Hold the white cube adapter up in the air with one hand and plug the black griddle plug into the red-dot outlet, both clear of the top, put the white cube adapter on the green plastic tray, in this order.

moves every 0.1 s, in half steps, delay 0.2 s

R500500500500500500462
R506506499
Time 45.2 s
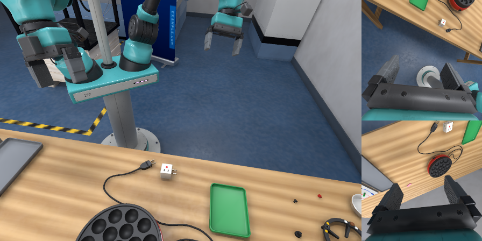C544 R433565346521591464594471482094 L541567407489581443401483496094

R518516496500500503500
R538532493498498506500
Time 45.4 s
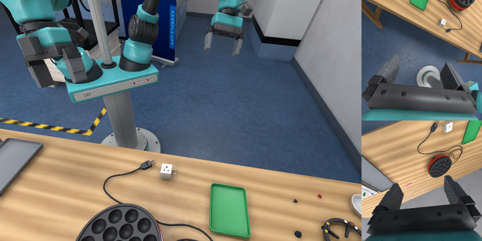C544 R434566346521591464594471482084 L541567407489581443401483496094

R557548488497498508500
R572562484497498510500
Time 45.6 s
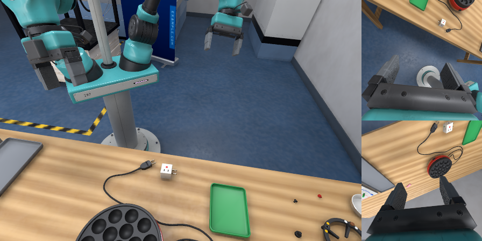C544 R438569345520591464595473482066 L541567407489581443401483496094

R580570483499498512500
R585572484496498512500
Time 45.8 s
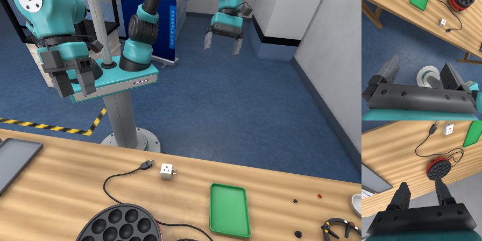C544 R445575343516592463596476483056 L541567407489581443401483496094

R584570481496498512500
R586572482496496512500
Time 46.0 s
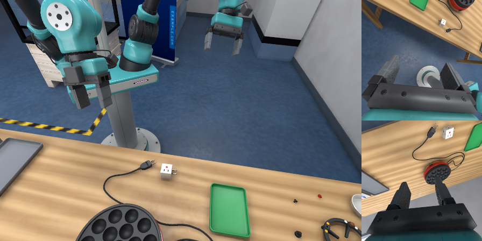C544 R454583342512592462597481484056 L541567407489581443401483496094

R586574482496496512500
R584574481496498512500
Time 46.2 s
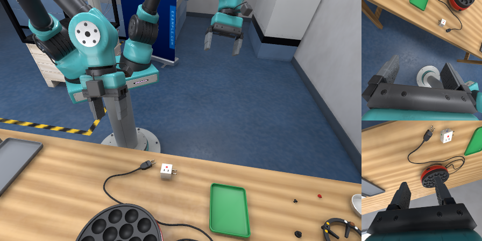C544 R463591340508592462598485486056 L541567407489581443401483496094

R584572481497498510500
R585570484497498510500
